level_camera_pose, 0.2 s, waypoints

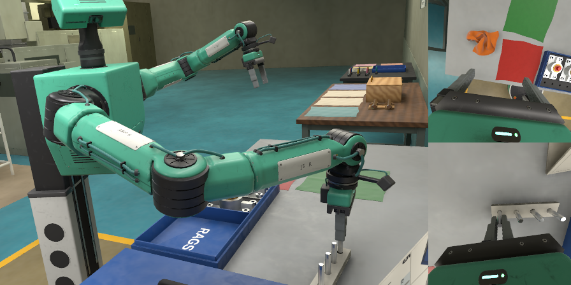R 258 461 784, -1 100 0, -44 0 -90, 11. L 171 195 1515, 23 97 -10, -40 0 -91, 110. Base. Camera 526, -2 27 96, 100 7 0
R565615446499600500456500410011 L543549629523597490460500409110 B500500500

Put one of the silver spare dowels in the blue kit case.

R565613446499600500456500410000
